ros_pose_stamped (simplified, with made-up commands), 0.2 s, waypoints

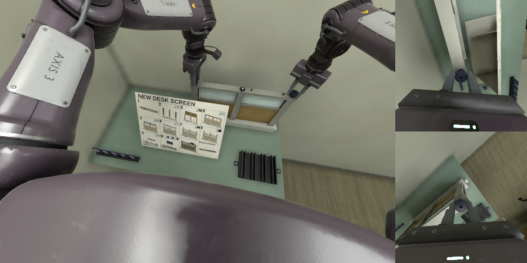R 640 -306 291, 0 0 -100, -55 -83 1, 28. L 634 121 291, 0 0 -100, -96 29 0, 28. Base. Camera 124 11 771, 47 9 -88, 19 -98 0
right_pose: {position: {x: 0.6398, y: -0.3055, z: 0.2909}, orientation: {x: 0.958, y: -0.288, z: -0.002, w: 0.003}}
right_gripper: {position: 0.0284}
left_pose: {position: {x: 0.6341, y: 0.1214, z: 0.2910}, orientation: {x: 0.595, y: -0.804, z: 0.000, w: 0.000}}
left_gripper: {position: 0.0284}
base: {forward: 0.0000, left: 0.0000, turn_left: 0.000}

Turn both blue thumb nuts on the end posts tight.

right_pose: {position: {x: 0.6397, y: -0.3057, z: 0.2919}, orientation: {x: 0.943, y: -0.333, z: -0.002, w: 0.002}}
right_gripper: {position: 0.0384}
left_pose: {position: {x: 0.6331, y: 0.1210, z: 0.2914}, orientation: {x: 0.551, y: -0.834, z: -0.001, w: 0.000}}
left_gripper: {position: 0.0384}
base: {forward: 0.0001, left: -0.0001, turn_left: -0.001}
